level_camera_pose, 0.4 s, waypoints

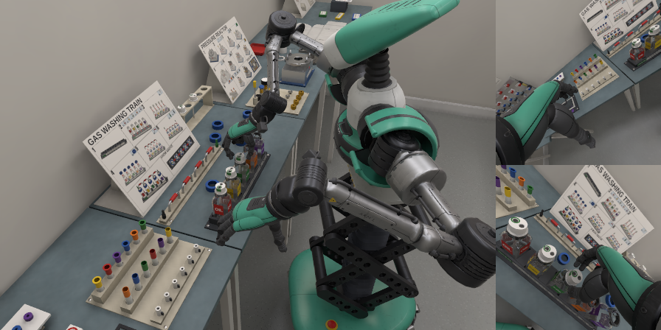R -39 766 1032, 0 100 0, -98 0 17, 40, tips 15 19 124, 24 74 125, 6 74 125, -10 39 64, -21 39 59. L 3 610 535, 1 100 0, 94 -1 -35, 96, tips 15 12 123, 21 -106 124, 4 -106 125, -13 -107 122, -28 -104 102. Base. Camera 908, -1 62 79, 100 2 0
R490691508500600500402500517040t500500500i500500500m500500500r500500500l500500500 L501652384501600500594499465096t500500500i500500500m500500500r500500500l500500500 B500500500

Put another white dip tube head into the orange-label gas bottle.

R488684513500600500402500517041m500501500r500501501 L501652384501600500594499466096
